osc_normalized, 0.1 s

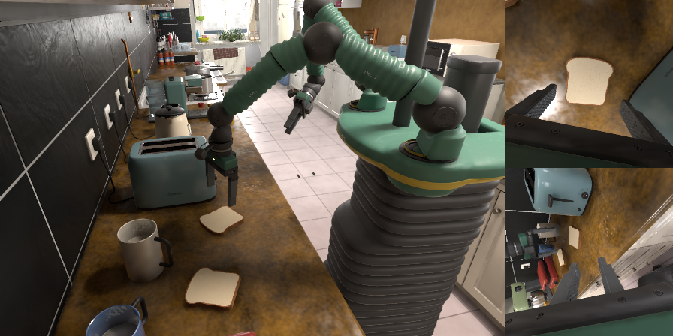R 326 -298 203, 55 61 -57, -20 -57 -79, 33. L 593 30 124, 7 -9 -99, 56 -82 11, 110. Base. Camera 542 876 646, -5 -88 -46, -100 7 -2

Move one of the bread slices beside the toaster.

[-0.008, 0.034, -0.141, 0.093, -0.046, -0.044, 0.40, 0.011, -0.002, -0.104, -0.017, -0.009, 0.034, -1.00, 0.000, 0.000, 0.000]
